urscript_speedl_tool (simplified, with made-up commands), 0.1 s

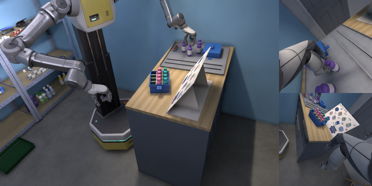R -277 719 846, 0 100 0, 93 0 37, 31, tips 13 18 134, 16 83 135, 7 47 80, -11 44 71. L 345 767 1558, 0 100 0, -91 0 42, 16, tips 15 -28 134, 17 -74 135, 7 -47 80, -11 -43 71. Base. Camera 1700, -7 62 78, 99 11 0

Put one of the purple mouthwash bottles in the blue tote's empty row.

right: speedl(in_tool([0.000, 0.000, 0.000, 0.00, 0.00, 0.00]), a=5)
right: rq_move(179)
right: set_thumb([0.000, 0.000, 0.000])
right: set_index([0.000, 0.000, 0.000])
right: set_middle([0.000, 0.000, 0.000])
right: set_ring([0.000, 0.000, 0.000])
left: speedl(in_tool([-0.004, -0.004, 0.026, 0.00, 0.00, 0.00]), a=5)
left: rq_move(226)
left: set_thumb([0.010, -0.030, 0.000])
left: set_index([0.000, 0.030, 0.000])
left: set_middle([0.000, 0.000, 0.000])
left: set_ring([0.000, 0.000, 0.000])
set_base([0.000, 0.000, 0.00])
